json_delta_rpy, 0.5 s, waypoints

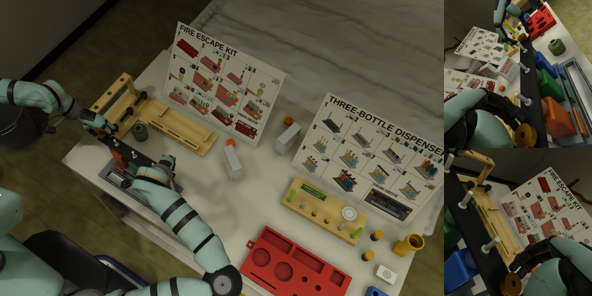R 505 -132 186, 0 -1 -100, 94 33 -1, 32, tips 12 17 104, 20 61 105, 5 62 106. L 504 123 185, 0 1 -100, -48 88 0, 32, tips 13 -17 105, 20 -62 105, 5 -61 105. Base. Camera 237 -497 1192, 38 25 -89, 54 -84 0

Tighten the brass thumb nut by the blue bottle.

{"right": {"position": {"x": 0.6, "y": -1.4, "z": -0.6}, "rotation": {"roll": 0.6, "pitch": 0.2, "yaw": 57.7}, "thumb": {"thumb_x": 0.1, "thumb_y": -0.4, "thumb_z": 0.0}, "index": {"index_x": 0.0, "index_y": 0.2, "index_z": 0.0}, "middle": {"middle_x": 0.0, "middle_y": 0.1, "middle_z": -1.0}}, "left": {"position": {"x": 0.7, "y": -0.9, "z": 0.8}, "rotation": {"roll": -0.1, "pitch": 0.0, "yaw": 57.3}, "grip": 0.41, "thumb": {"thumb_x": 0.0, "thumb_y": -0.2, "thumb_z": 0.0}, "index": {"index_x": -0.1, "index_y": -0.5, "index_z": 0.0}, "middle": {"middle_x": 0.0, "middle_y": 0.5, "middle_z": -0.1}}, "base": {"forward": -0.1, "left": 0.0, "turn_left": 0.0}}
